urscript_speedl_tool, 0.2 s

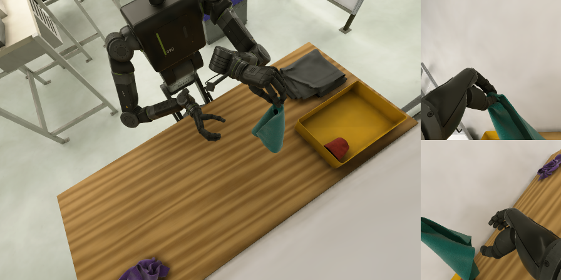R -60 743 386, 96 4 -29, -29 0 -96, 56, tips 15 11 125, 21 82 125, 4 83 125, -12 83 122, -27 84 109. L 132 523 344, 60 64 -48, -50 77 40, 0, tips 11 -37 125, 21 -51 126, 5 -53 126, -13 -47 122, -28 -49 110. Base. Camera 1786, -12 91 40, 99 14 0

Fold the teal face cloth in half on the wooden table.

speedl(in_tool([0.017, -0.005, 0.071, -0.19, -0.06, -0.01]), a=5) # right
rq_move(106) # right
set_thumb([0.000, 0.000, 0.000]) # right
set_index([0.000, 0.000, 0.000]) # right
set_middle([0.000, 0.000, 0.000]) # right
set_ring([0.000, 0.000, 0.000]) # right
set_little([0.000, 0.000, 0.000]) # right
speedl(in_tool([0.000, 0.000, 0.000, 0.00, 0.00, 0.00]), a=5) # left
rq_move(255) # left
set_thumb([0.000, 0.000, 0.000]) # left
set_index([0.000, 0.000, 0.000]) # left
set_middle([0.000, 0.000, 0.000]) # left
set_ring([0.000, 0.000, 0.000]) # left
set_little([0.000, 0.000, 0.000]) # left
set_base([0.000, 0.000, 0.00])
